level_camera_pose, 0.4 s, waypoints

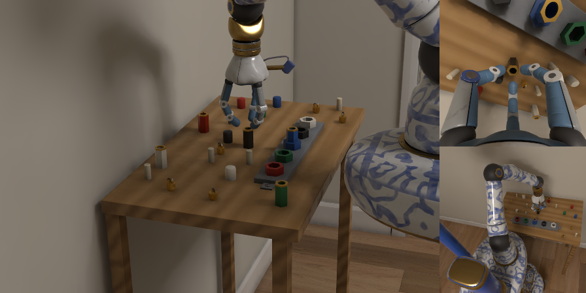R 44 560 1498, 0 100 0, -44 0 -90, 31, tips 0 -23 146, 20 12 146, -20 12 147. Base. Camera 625, -1 38 92, 100 3 0
R511640625500600500456500410031t500500500i500500500m500500500 B500500500

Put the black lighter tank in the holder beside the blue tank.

R511648625500600500454500411031i500501500
